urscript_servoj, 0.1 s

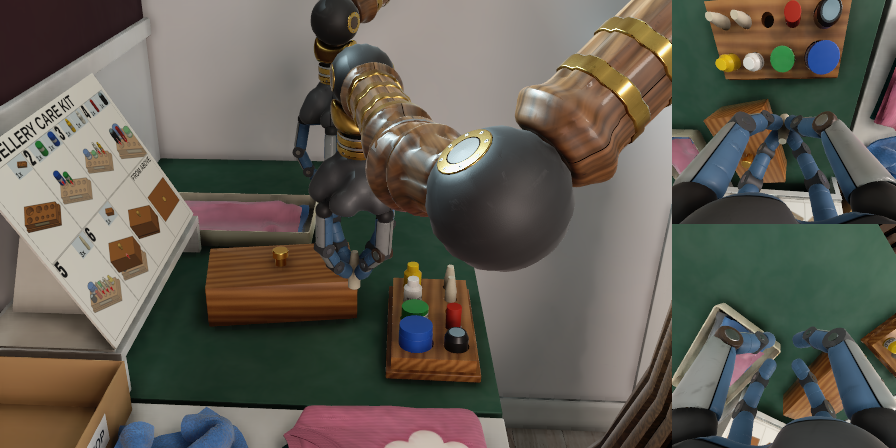R joints 64 75 -115 113 65 -74 -28, 556 -301 134, 0 0 -100, 9 100 0, 43, tips 0 -31 179, 30 0 179, 0 31 179, -31 0 179. L joints 39 56 -105 114 53 -86 30, 515 14 129, 3 -9 -100, -65 75 -9, 12, tips 0 15 178, 16 0 178, 0 -16 178, -16 0 178. Torso joints 503. Base. Camera 491 952 652, 5 -90 -44, -100 -5 -1
servoj([1.1100, 1.3051, -2.0055, 1.9785, 1.1372, -1.2974, -0.4898]) # right
rq_move(199) # right
set_thumb([0.000, -0.031, 0.179]) # right
set_index([0.030, 0.000, 0.179]) # right
set_middle([0.000, 0.031, 0.179]) # right
set_ring([-0.031, 0.000, 0.179]) # right
servoj([0.6783, 0.9841, -1.8313, 1.9919, 0.9172, -1.5061, 0.5269]) # left
rq_move(239) # left
set_thumb([0.000, 0.015, 0.178]) # left
set_index([0.016, 0.000, 0.178]) # left
set_middle([0.000, -0.016, 0.178]) # left
set_ring([-0.016, 0.000, 0.178]) # left
set_torso([0.503])
set_base([0.000, 0.000, 0.0000])

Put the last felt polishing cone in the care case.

set_middle([0.000, 0.032, 0.179]) # right
servoj([0.6915, 0.9517, -1.8726, 2.0682, 0.8703, -1.5509, 0.6210]) # left
rq_move(255) # left
set_thumb([0.000, 0.005, 0.172]) # left
set_index([0.000, -0.001, 0.168]) # left
set_middle([0.000, -0.001, 0.169]) # left
set_ring([-0.001, 0.000, 0.169]) # left
set_base([0.000, 0.000, 0.0004])
